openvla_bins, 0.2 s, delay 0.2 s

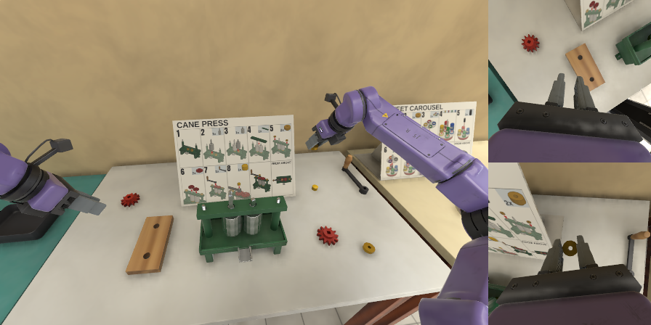R 244 -67 661, -21 36 91, 92 -23 30, 29. L -359 103 456, 26 48 84, 83 33 -45, 22. Base. Camera 539, 0 -80 -60

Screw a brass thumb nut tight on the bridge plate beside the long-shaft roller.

102 133 101 128 121 122 52 128 128 128 128 128 128 59 128 128 128
